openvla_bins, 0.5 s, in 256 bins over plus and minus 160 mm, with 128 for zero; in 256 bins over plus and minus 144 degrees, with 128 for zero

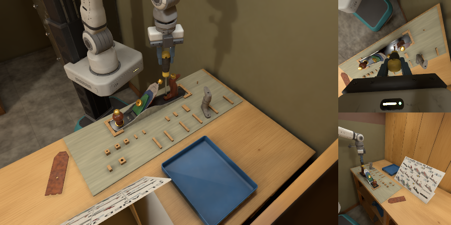R -12 -190 804, -1 66 75, 98 -15 15, 31. Camera 1510, 1 -66 -75

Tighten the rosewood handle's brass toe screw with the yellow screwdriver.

130 129 127 127 164 169 50
